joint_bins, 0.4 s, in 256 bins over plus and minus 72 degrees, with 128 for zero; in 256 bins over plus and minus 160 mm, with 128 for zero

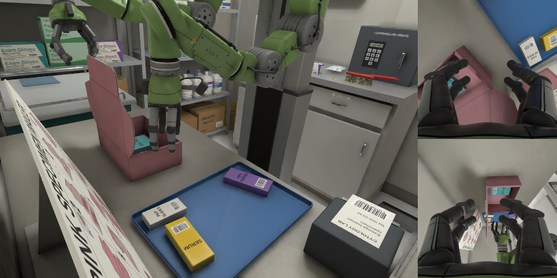R joints 12 29 50 36 142 160 -66, 620 -187 1130, 1 48 -87, -100 2 0, 44, tips 18 -30 146, 18 30 146, -18 30 147, -18 -31 146. L joints -3 10 38 70 107 163 -20, 549 174 1003, 0 0 -100, 64 77 0, 69, tips 18 43 146, 18 -42 147, -18 -42 146, -18 42 146. Torso joints 809. Base. Camera 823 639 1279, -58 -67 -46, -77 64 5

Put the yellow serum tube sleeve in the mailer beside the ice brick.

128 128 128 128 128 128 128 89 128 128 128 128 128 128 128 128 128 128 128 128 144 140 120 119 147 106 93 140 128 128 128 128 128 128 128 128 128 128 128 128 128 128 128 128
